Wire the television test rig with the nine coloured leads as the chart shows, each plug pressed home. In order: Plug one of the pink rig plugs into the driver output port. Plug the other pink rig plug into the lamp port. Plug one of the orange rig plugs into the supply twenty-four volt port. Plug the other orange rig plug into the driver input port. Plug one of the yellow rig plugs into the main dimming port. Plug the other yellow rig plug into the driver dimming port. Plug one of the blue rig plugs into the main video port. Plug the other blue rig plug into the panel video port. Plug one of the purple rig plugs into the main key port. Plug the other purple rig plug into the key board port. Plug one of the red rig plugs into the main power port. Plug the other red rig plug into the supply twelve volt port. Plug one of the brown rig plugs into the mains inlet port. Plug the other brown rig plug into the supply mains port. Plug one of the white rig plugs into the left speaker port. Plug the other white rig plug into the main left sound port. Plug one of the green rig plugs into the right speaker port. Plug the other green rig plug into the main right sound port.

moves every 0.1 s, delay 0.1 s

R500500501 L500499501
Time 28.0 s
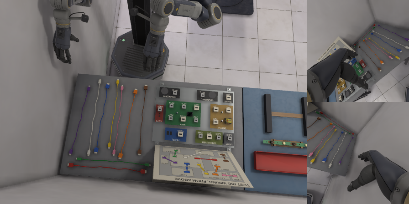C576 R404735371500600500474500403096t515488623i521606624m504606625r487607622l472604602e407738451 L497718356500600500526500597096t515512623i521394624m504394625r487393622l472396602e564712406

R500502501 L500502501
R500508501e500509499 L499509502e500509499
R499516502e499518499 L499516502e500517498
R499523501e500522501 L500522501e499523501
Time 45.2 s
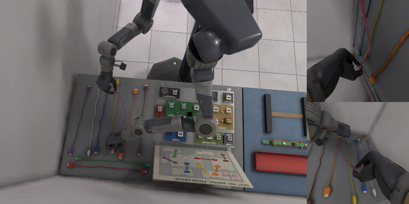C576 R448770333525595480443498418003t516533624i516557627m507544565r490542557l478541552e487755426 L450788259480572433596502472003t515467624i516443626m506456571r490460563l479461557e560730284

R481494529496517499500t501508498i501491497 L488486527510489506500m500500497r500499497l500500498
R481494529496517499500 L487490528511488507500m500500497l500499498
R482494529497517499500 L486492528510488507500m500500497
R483493529497517499500i501492497 L486491528510488507500r500499499l500499499
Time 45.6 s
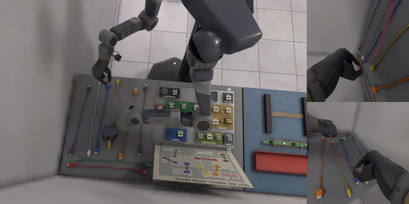C576 R439768345520593468424494436003t516533624i516557626m507544565r490542557l478541552e494758432 L445782270482579441598513488003t515467624i516443626m506456567r490459559l479460554e557738291

R483493529496517499500 L487491529511488507500e484519522
R482494529496517499500 L487491529511488508500e483516520
R482494529496517499500i501492498 L487492528510488508500
R483494528497517499500 L487492528510488507500
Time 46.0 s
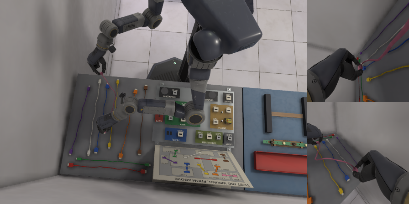C576 R430765358511590459409492459003t516533624i516557626m507544565r490542557l478541552e499760436 L438778283483586452596525510003t515467624i516443626m507456566r490459559l478459553e550747301

R483494528497517499500 L487491528511488507500
R483494528496517499500 L487491528511488507500
R482493528496517499500 L488492528511488507500
R482493528497518499500 L488492528510488508500e479500508
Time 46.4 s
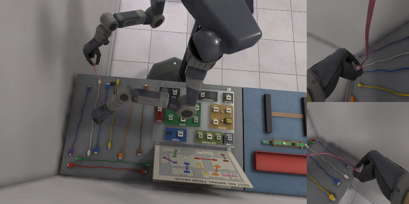C576 R422762369501588452402492484003t516533624i516558627m507544565r490542557l478541552e502760438 L432775296481591464589531532003t515467624i516443626m507456565r490459559l478459553e541751309

R483494528497518499500 L487492528510488508500
R483494527496517499500 L487492528511488507500r500499499
R483494527496517499500 L488492528511488507500i501506498
R483493528496517499500 L488492528511488507500
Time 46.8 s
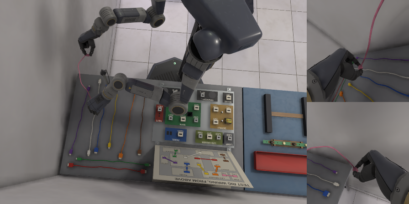C576 R413759381489585448401494512003t516533624i516558627m507544565r490542557l478541552e503760438 L425772308476594475577534554003t515467624i516443626m507456565r490458558l478459553e532751312

R483493528497517499500 L488492528511488507500
R483494527497517499500 L488492528511488507500i501507498
R484494526497517499500 L488492528511488508500t501491498i501508498m500499499l500499499e474493508
R484494524497516499500 L488492527511488508500t501490497i501510497m500499498r499499499
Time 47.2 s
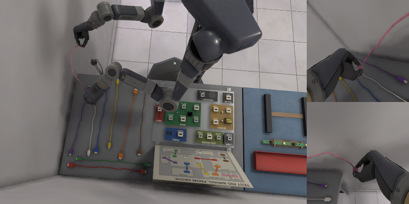C576 R404757393477582448407497537003t516533624i516558627m507544565r490542557l478541552e501760437 L419769321470594486562531572003t515467624i516443626m507456565r490458558l478459553e521750316

R488495518497512500500 L488492527511488507500t501489497i502511496r499499498l500499499
R493496512498508500500 L488493528511488507500t501488496i502513495l500500499
R497498507499505500500 L488493528511488507500t501489497i502511496m500500499
L488492528511488507500t501488496i502512495
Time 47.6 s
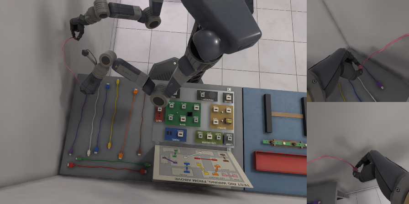C576 R398755402468580450416500554003t516533624i516558627m507544565r490542557l478541552e498759436 L413766333460592495543523587003t515467624i516443626m507455564r490457556l478458552e511747322

L489492528511488507500t501489497i502511496
L489492528511488507500t501491497i502509497
L488493527511488507500t501492498i501508498
L489493525510489507500t501494498i501506498e483488517
